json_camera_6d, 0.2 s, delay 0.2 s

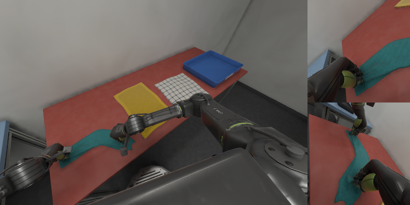R -179 207 582, -1 62 78, -98 -16 12, 0, tips 15 38 125, 22 50 126, 3 48 125, -13 47 121, -28 49 109. L -440 268 530, -1 63 78, 61 62 -50, 0, tips 14 -41 125, 21 -55 126, 3 -49 125, -12 -47 122, -27 -49 110. Base. Camera 610, 0 -62 -78
{"right": {"position": [-0.179, 0.207, 0.582], "rotation": [-0.195, 0.766, -0.612, -0.981, -0.158, 0.115], "gripper": 0.000, "thumb": [0.015, 0.038, 0.125], "index": [0.022, 0.050, 0.126], "middle": [0.003, 0.048, 0.125], "ring": [-0.013, 0.047, 0.121], "little": [-0.028, 0.049, 0.109]}, "left": {"position": [-0.440, 0.268, 0.530], "rotation": [0.791, -0.470, 0.391, 0.612, 0.616, -0.496], "gripper": 0.000, "thumb": [0.014, -0.041, 0.125], "index": [0.021, -0.055, 0.126], "middle": [0.003, -0.049, 0.125], "ring": [-0.012, -0.047, 0.122], "little": [-0.027, -0.049, 0.110]}, "base": [0.000, 0.000, 0.000]}

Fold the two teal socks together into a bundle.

{"right": {"position": [-0.178, 0.208, 0.582], "rotation": [-0.195, 0.767, -0.612, -0.981, -0.158, 0.115], "gripper": 0.000, "thumb": [0.017, 0.057, 0.118], "index": [0.020, 0.038, 0.121], "middle": [0.004, 0.045, 0.123], "ring": [-0.013, 0.048, 0.122], "little": [-0.028, 0.049, 0.109]}, "left": {"position": [-0.440, 0.267, 0.531], "rotation": [0.791, -0.471, 0.391, 0.612, 0.616, -0.496], "gripper": 0.000, "thumb": [0.017, -0.059, 0.118], "index": [0.020, -0.043, 0.122], "middle": [0.004, -0.047, 0.123], "ring": [-0.012, -0.047, 0.122], "little": [-0.028, -0.050, 0.110]}, "base": [0.000, 0.000, 0.000]}
